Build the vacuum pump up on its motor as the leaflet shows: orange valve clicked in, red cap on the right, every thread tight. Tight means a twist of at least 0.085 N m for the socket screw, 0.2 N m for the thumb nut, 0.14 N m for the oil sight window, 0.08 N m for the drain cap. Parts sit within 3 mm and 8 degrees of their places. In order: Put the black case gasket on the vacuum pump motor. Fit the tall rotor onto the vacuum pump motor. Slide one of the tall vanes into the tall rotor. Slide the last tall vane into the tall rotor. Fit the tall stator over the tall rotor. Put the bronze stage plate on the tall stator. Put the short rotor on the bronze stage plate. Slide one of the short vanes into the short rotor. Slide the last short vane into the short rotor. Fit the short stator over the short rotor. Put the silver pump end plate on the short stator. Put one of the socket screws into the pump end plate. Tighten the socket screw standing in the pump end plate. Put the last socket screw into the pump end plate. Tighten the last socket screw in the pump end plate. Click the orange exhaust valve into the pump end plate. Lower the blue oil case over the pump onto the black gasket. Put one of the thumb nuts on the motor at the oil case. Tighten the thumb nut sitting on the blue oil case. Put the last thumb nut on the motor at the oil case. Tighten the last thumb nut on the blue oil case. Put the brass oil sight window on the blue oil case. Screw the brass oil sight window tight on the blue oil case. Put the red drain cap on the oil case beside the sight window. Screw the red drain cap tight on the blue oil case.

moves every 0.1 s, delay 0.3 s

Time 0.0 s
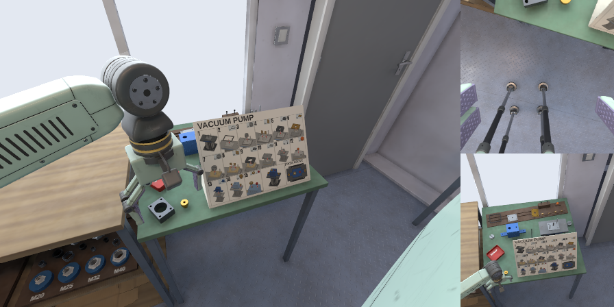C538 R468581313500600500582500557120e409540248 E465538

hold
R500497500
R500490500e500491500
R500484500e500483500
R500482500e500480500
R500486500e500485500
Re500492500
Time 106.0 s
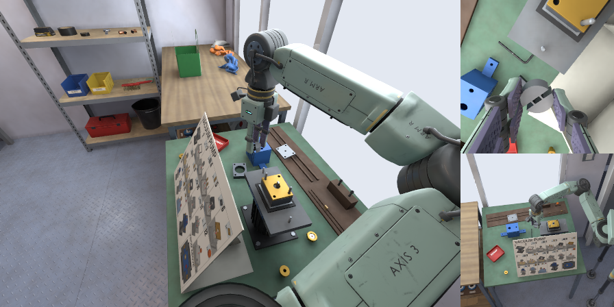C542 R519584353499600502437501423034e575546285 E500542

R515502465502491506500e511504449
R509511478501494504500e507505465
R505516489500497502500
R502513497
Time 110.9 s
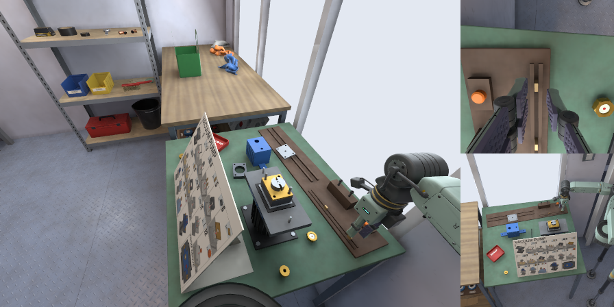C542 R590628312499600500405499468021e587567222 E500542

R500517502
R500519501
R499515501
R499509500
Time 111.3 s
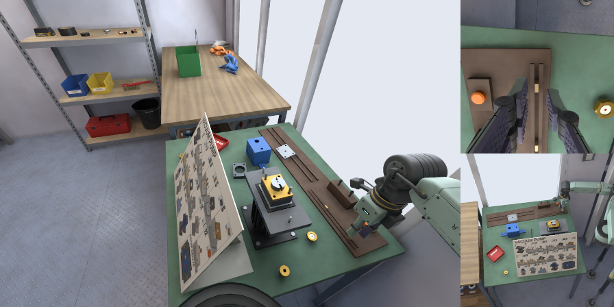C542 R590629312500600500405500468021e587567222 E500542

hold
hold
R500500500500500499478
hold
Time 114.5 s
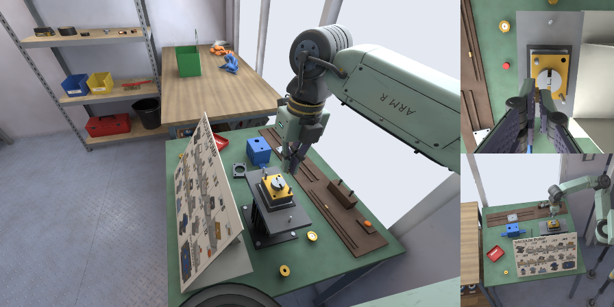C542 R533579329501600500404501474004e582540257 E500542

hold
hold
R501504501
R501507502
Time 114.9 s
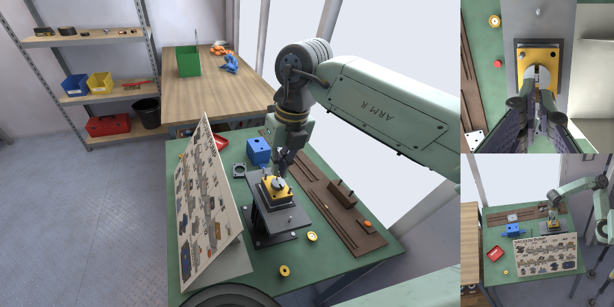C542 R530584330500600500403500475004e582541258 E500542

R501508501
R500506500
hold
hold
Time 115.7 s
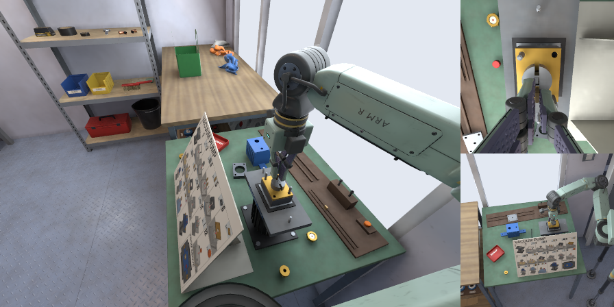C542 R530587331500600500403500475004e583543259 E500542

hold
hold
hold
R500500500500500500510
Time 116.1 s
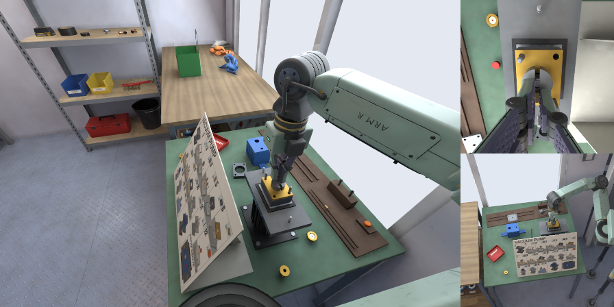C542 R530589330500600500403500475004e583543258 E500542

R500500500500500500507
hold
hold
hold
hold
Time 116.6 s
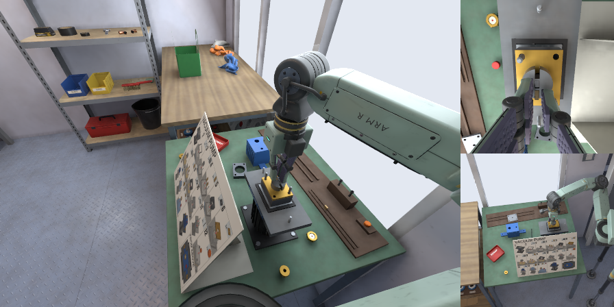C542 R530589330500600500403500475012e583543258 E500542

R500490500
R500480500500500500509
R499475500
R499478500
R500487500
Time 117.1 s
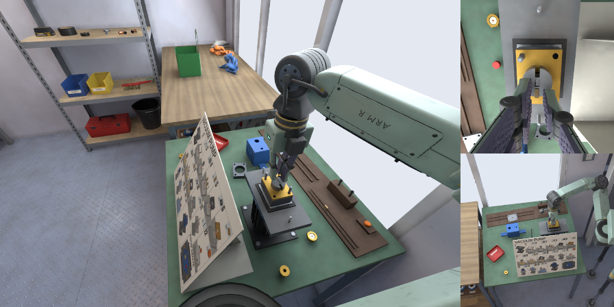C542 R530586330500600500403500475013e583543258 E500542

hold
hold
R500500500
hold
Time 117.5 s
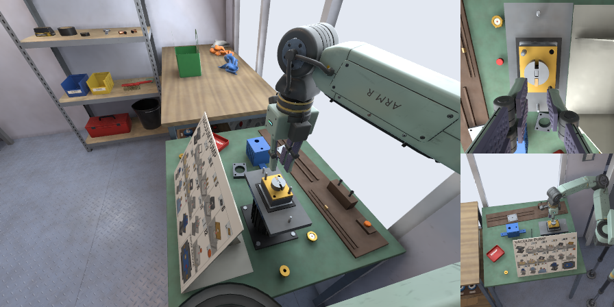C542 R530579330500600500403500475022e581539259 E500542

hold
R516502502500499500500
R532505504
R545514506500499501500
R549524507500499500500
R546535507500498500500
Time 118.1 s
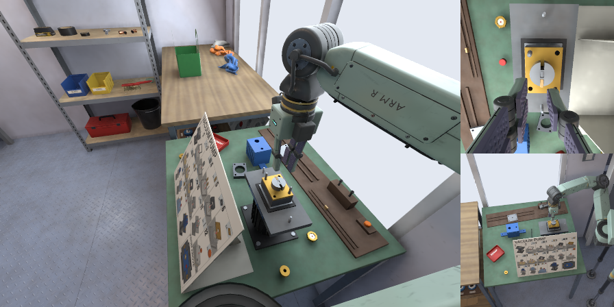C542 R534579331500600500404500474022e582540258 E500542

R542541506500498499500
R540544506500498499500e505512486
R540544505e503508487
R539543505501498499500
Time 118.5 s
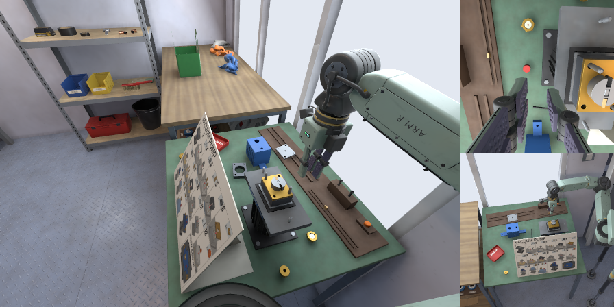C542 R553590334499600500404499472022e586549253 E500542

R540545505
R537544506501498500500
R532540505
R521536503500499499500
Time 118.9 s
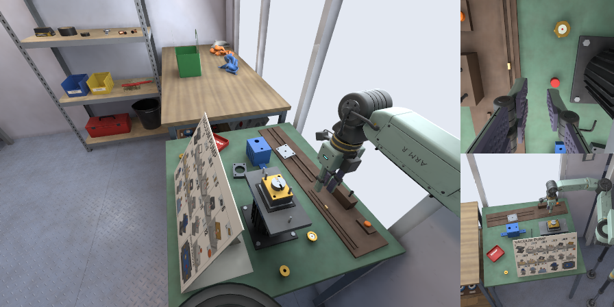C542 R570609336500600500405500469022e588556248 E500542

R510531502
R502518501
R500507501
hold
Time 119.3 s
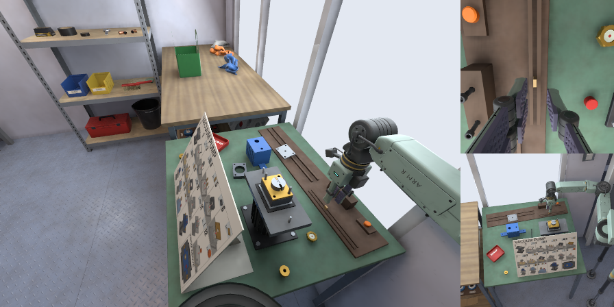C542 R581625337499600499405499468022e590566247 E500542

hold
R500508500
R500516500
R500519501
R499515501
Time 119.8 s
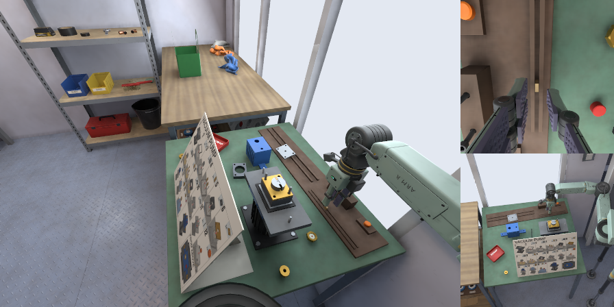C542 R581628337500600500405500468022e590568247 E500542

R500509500
hold
R500500500
R500500500500500500478
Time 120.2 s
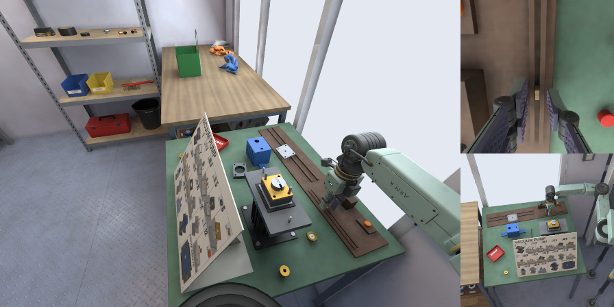C542 R581635338500600500405500468022e590571248 E500542

hold
R500500500
hold
hold
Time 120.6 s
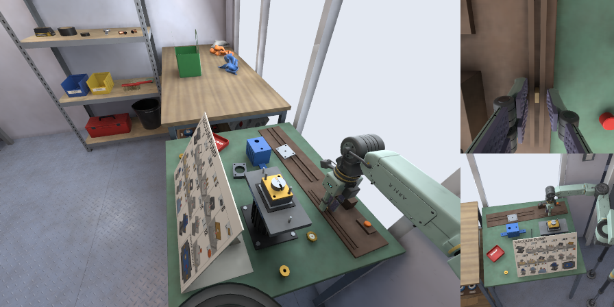C542 R581635338500600500405500468020e590571248 E500542

hold
hold
hold
hold
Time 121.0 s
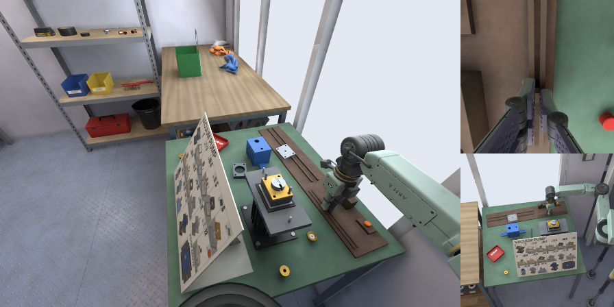C542 R581635338500600500405500468004e590571248 E500542

hold
R500486500
R499473500500499500500
R496469499500492500500
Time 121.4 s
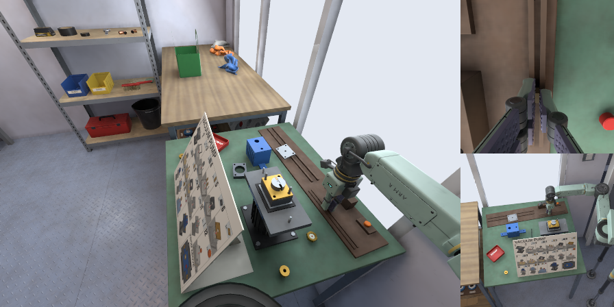C542 R581635338500600500405500468004e590571248 E500542

R492475498500484500500
R488478497500475500500
R485478495500468500500
R482477494500463500500
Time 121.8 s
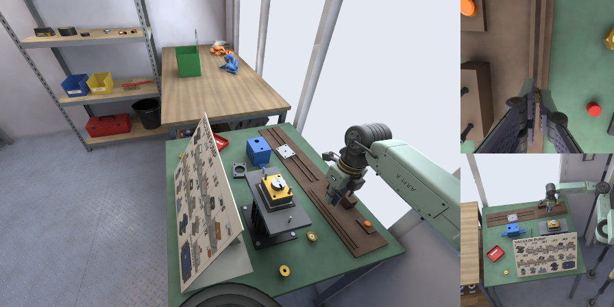C542 R580626337500600500408500461004e590567247 E500542

R481477495500461501500
R481477495499461501500
R482477495499461500500
R482476495500461500500
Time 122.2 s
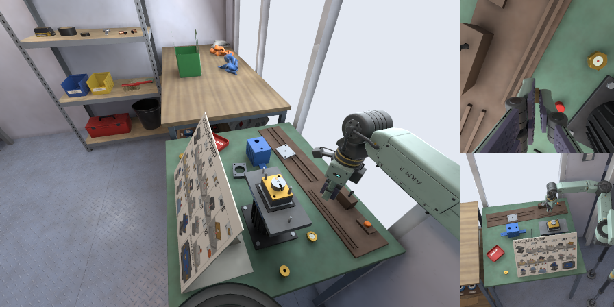C542 R573616335500600501436501423004e590563246 E500542

R482477495500462500500e497485500
R481478495499462500500e496481501
R481477494499461500500e496484503
R481477495499461501500e495481501
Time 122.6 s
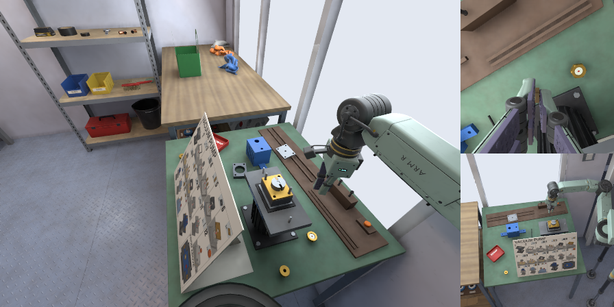C542 R566607333500600501486501401004e589561247 E500542

R482476495500460501500e496485501
R482476495500461500500e498493504
R482477495500461500500e497490503
R481478495499462500500e495484503
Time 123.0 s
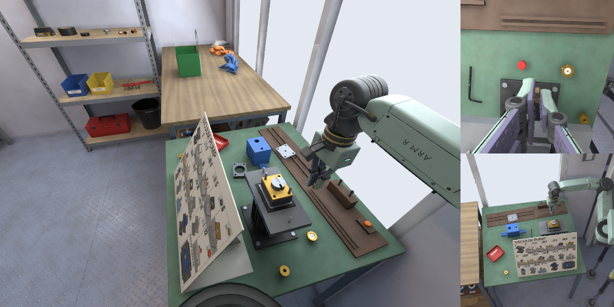C542 R558597331500600500541500409004e587553247 E500542

R481478495499462500500e496488505
R480478494500462501500
R479480494500462501500e498495507
R474486493500462500500e496490506
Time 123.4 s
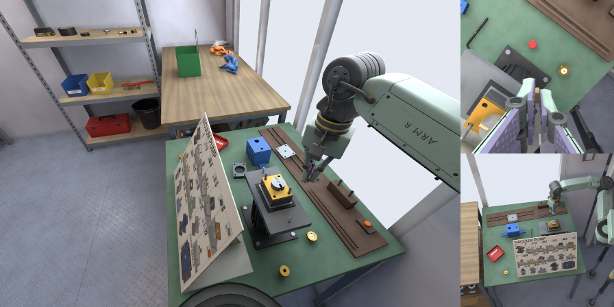C542 R550587329501600500583500445004e586548248 E500542

R470492492499464500500e497494510
R472498492499470500500e500503512
R477502493499477500500
R486509496500486501500
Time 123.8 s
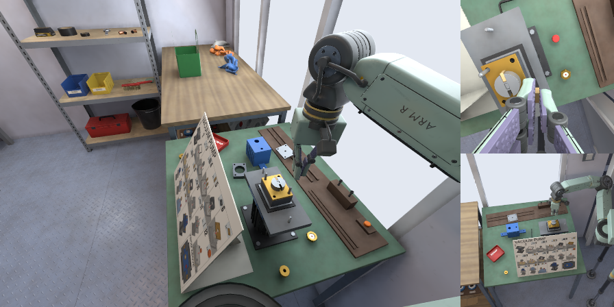C542 R540580326500600500600500496004e585545251 E500542

R493515498500493501500
R498513499
hold
R500500500
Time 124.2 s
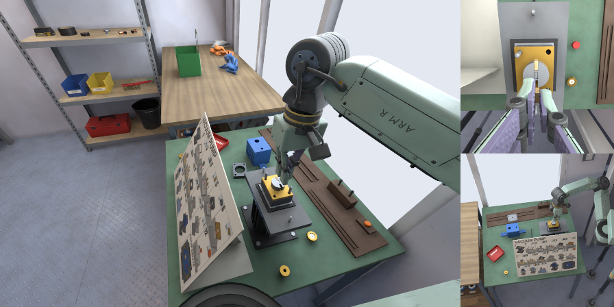C542 R532582324500600500597500525004e585547255 E500542

hold
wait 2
R501503500
R501507499500501500500
R501508499
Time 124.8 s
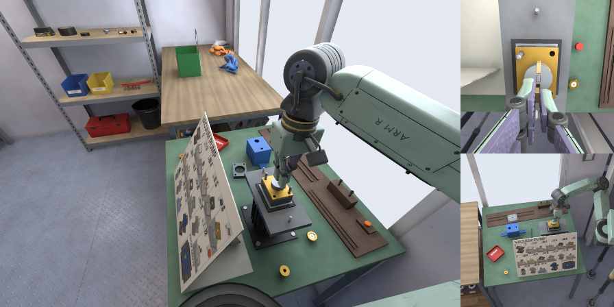C542 R532584323500600500597500526004e585549255 E500542

R500506500
R500503500
hold
hold
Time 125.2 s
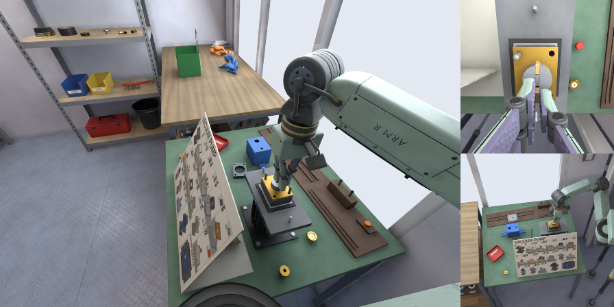C542 R532586323500600500597500525004e586550255 E500542

hold
R500504501
R499506502
R499505501
hold
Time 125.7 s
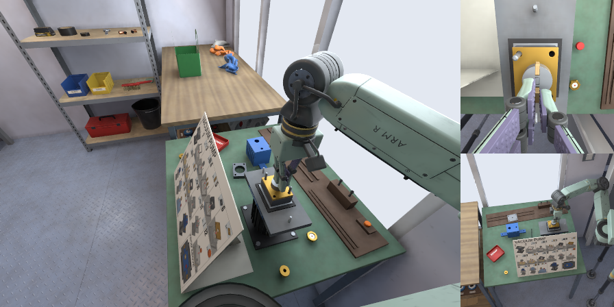C542 R532587323500600500597500525004e586551255 E500542

hold
hold
R500500501500500500510
R500500500500500500507
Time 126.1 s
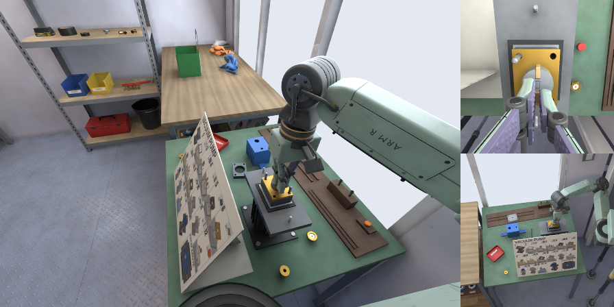C542 R532589324500600500597500525004e586552255 E500542

R500500500
hold
hold
hold
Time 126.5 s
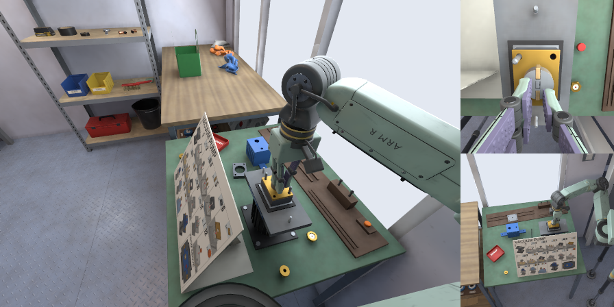C542 R532589324500600500597500525013e586552255 E500542

R500490500
R500480500500500500509
R500475500e495485500
R500478500
R500487500
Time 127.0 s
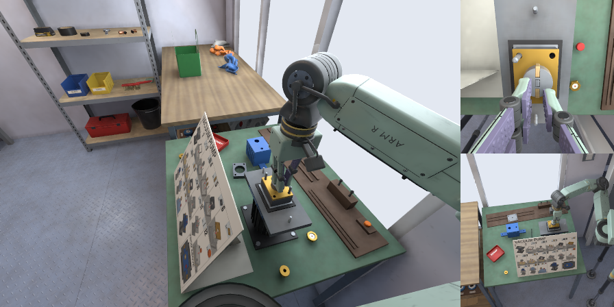C542 R532586324500600500597500525013e586551255 E500542

R500496500
hold
hold
hold
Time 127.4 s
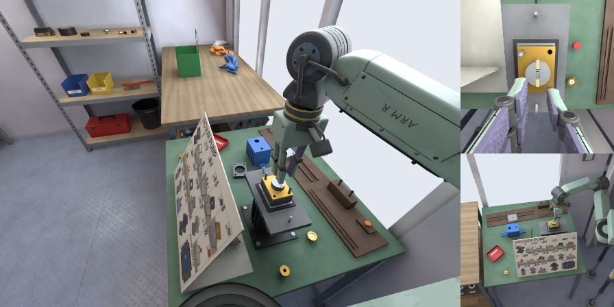C542 R532579324500600500597500525022e584546256 E500542

hold
R494502514500501500540
R487505528500502500540
R480509541500503500540
R478513547500504500540e485493545
R481521549501504499540e484497544
R485529549501504500533e486505541
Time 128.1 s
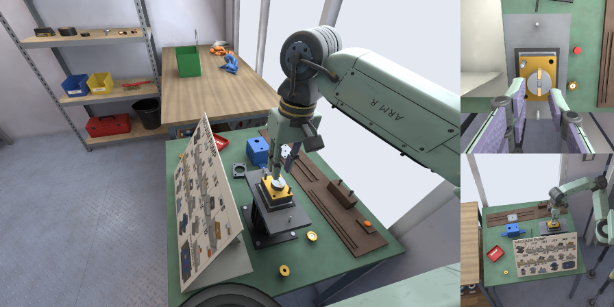C542 R530580329500600500597500524029e583545261 E500542

R490537544501505500500
R494541540501505500500
R493545538501505500500
R491545538501505500500
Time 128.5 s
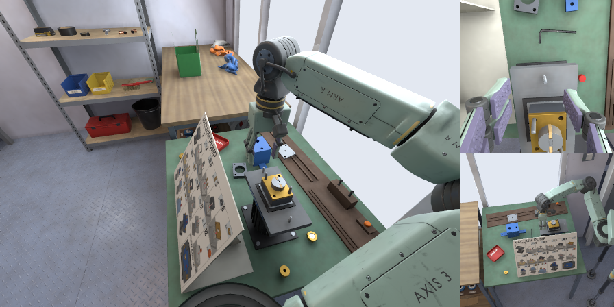C542 R522588349500600499598500519064e577544280 E500542

R486543538502505500500
R483540537502504500500
R482538535501504500500
R483536530501504500500
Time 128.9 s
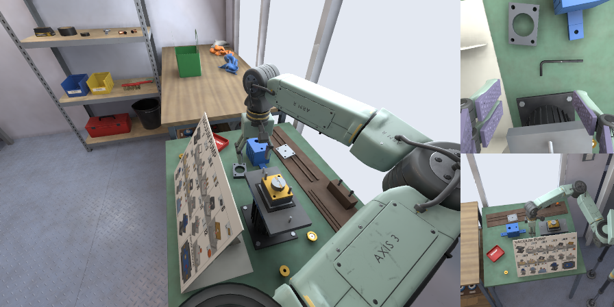C542 R519606365500600498599500511079e572552293 E500542

R488534520
R495529509
R499518503
hold
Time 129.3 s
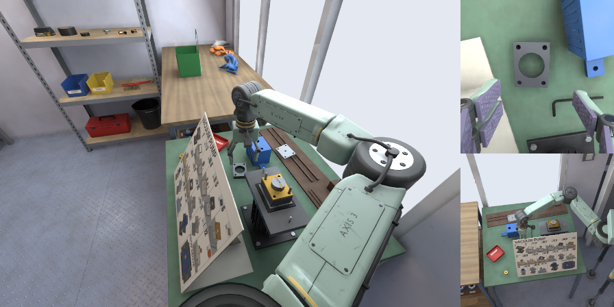C542 R512622379500600499600500505079e565560306 E500542

hold
hold
R500508501
R499516502
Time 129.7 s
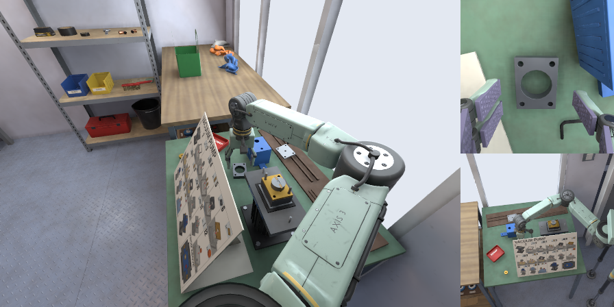C542 R510630382500600500600500505079e563564309 E500542

R499518502
R500515501
R500513500
R500512500
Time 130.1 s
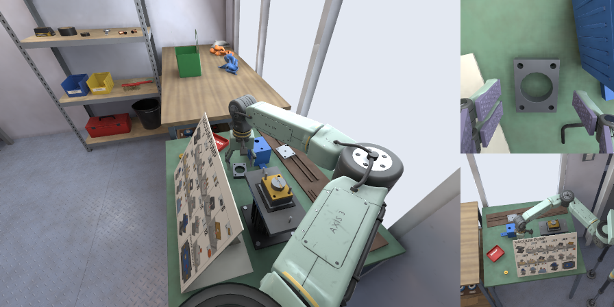C542 R510633382500600500600500505079e563566309 E500542

R500508500
hold
hold
R500500500500500500460
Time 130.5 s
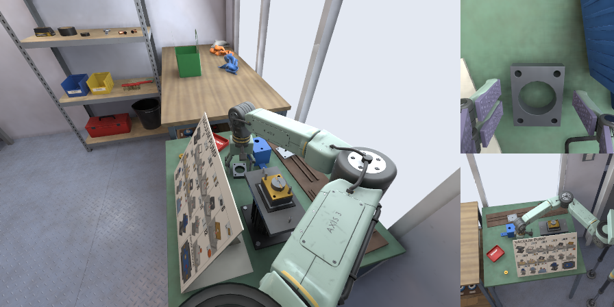C542 R510638382500600500600500505079e563569309 E500542

R500500500500500500460
R500500500500500500460
R500500500500500500460
R500500500500500500460
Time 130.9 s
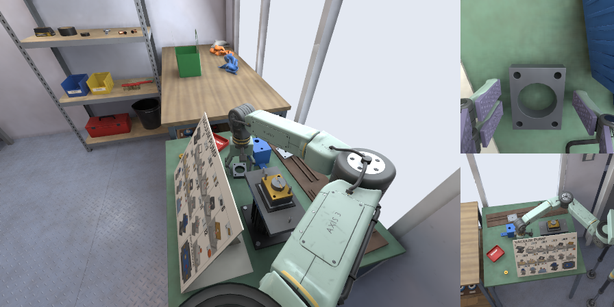C542 R510639382500600500600500505078e563569309 E500542

R500500500500500500460
R500500500500500500490
R500500500500500500490
R500500500500500500490
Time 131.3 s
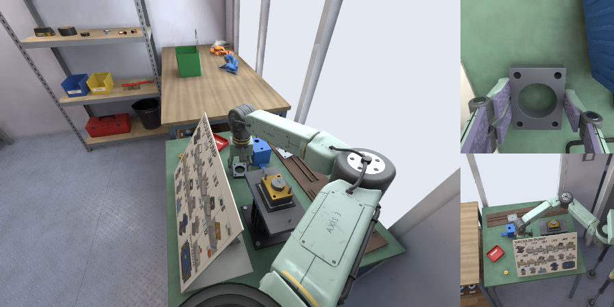C542 R510639382500600500600500505055e563569309 E500542

hold
hold
hold
hold
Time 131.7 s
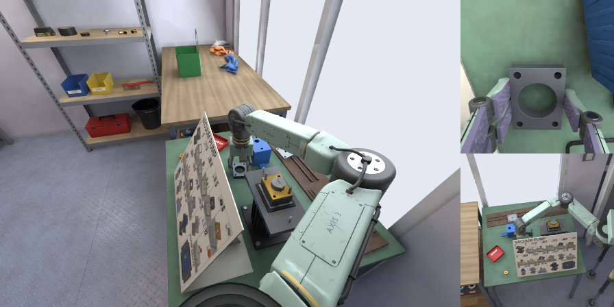C542 R510639382500600500600500505055e563569309 E500542

R500486500
R501471499
R502458495
R504453489500499500500
R506452483500497500500
R508451478500496500500
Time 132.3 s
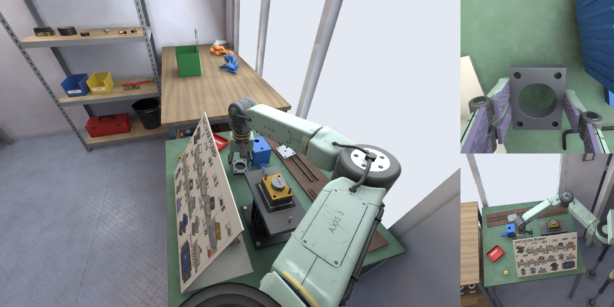C542 R510632382500600500600500505055e563566309 E500542

R509450475500496500500
R510449475499496500500
R510450475499496500500
R509450475499496500500
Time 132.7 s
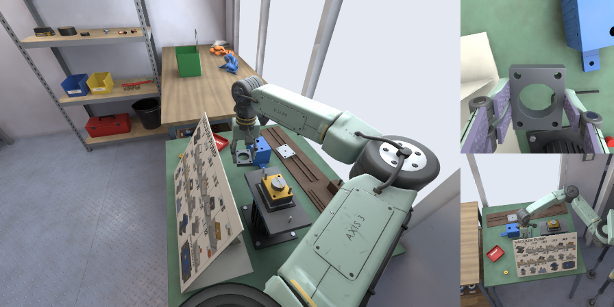C542 R513612374500600501600500509055e567557303 E500542

R509452474499496500500
R510453472499496500500
R513459465500496500500e509482470
R516470459500496500500e513487464
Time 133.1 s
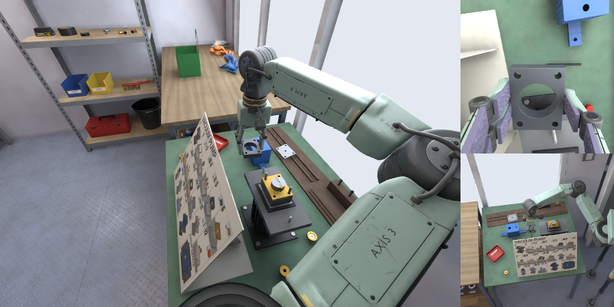C542 R517592364500600501599500514055e570547294 E500542

R518485454499496500500
R519498451499496500500
R518507453499496500500
R516511457499497500500
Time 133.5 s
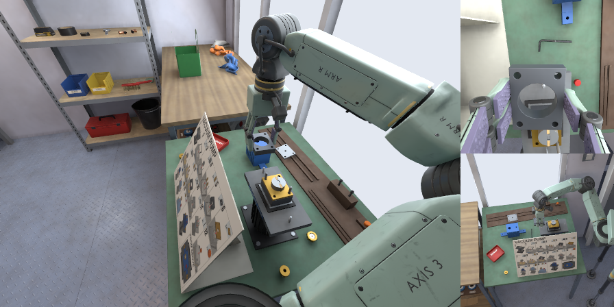C542 R522577349500600501598499520055e575540281 E500542

R512514468499498501500e512513470
R507514480
R504509491499499500500
hold
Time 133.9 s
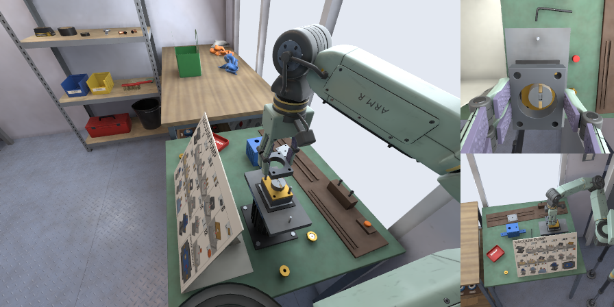C542 R529580330501600501597499525055e583545264 E500542

R500500500
hold
R500501500
R500506500
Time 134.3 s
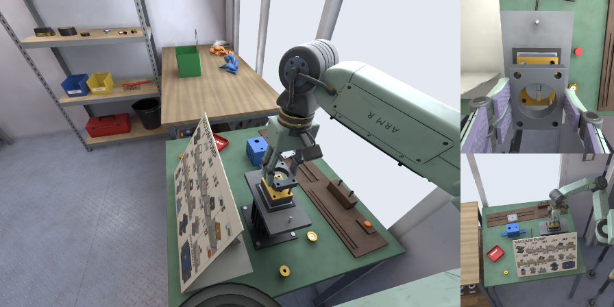C542 R531584327500600500597500526055e585548258 E500542

R500512500500500501500
R500512500
R500508500
R500503500
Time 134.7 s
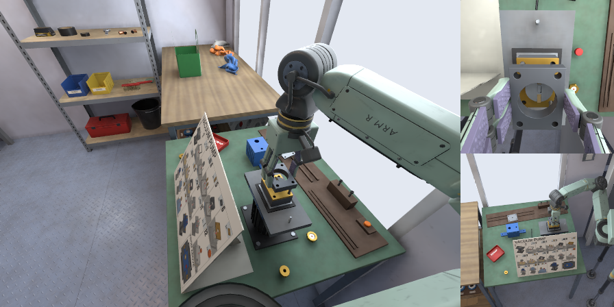C542 R531586327500600500597500526055e585549258 E500542

hold
hold
hold
R500504500
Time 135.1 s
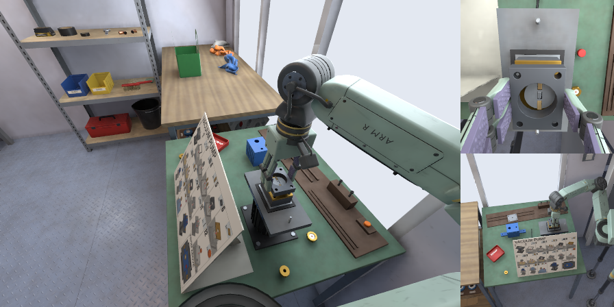C542 R531589327499600500597500526055e586551258 E500542

R500508500
R500509499
R500505499
R500502500
hold
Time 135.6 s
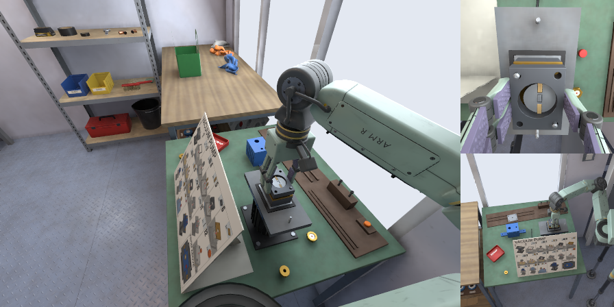C542 R531591327499600500597501526055e586552258 E500542

hold
R501500501
R501500501500500500512
R501500501
hold
